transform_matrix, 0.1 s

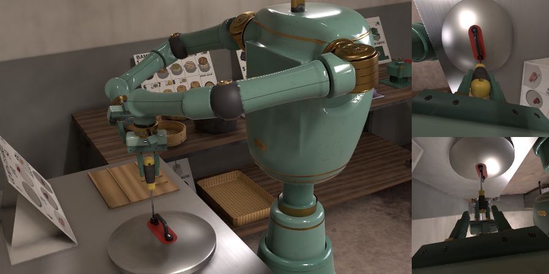R 440 -266 268, 9 87 -48, -99 2 -16, 50. L 451 -110 226, 0 0 -100, 93 -38 0, 32. Base. Camera 874 1126 913, -40 -82 -41, -89 46 -3
right matrix: 0.134 -0.987 0.094 0.440 -0.493 0.016 0.870 -0.266 -0.859 -0.162 -0.485 0.268; gripper: 0.050
left matrix: 0.378 0.926 0.002 0.451 0.926 -0.378 0.000 -0.110 0.001 0.002 -1.000 0.226; gripper: 0.032
base: 0.000 0.000 0.000

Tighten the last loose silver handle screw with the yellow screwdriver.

right matrix: 0.133 -0.987 0.093 0.440 -0.493 0.016 0.870 -0.266 -0.860 -0.162 -0.484 0.268
left matrix: 0.618 0.786 -0.001 0.452 0.786 -0.618 -0.008 -0.109 -0.007 0.005 -1.000 0.224; gripper: 0.000
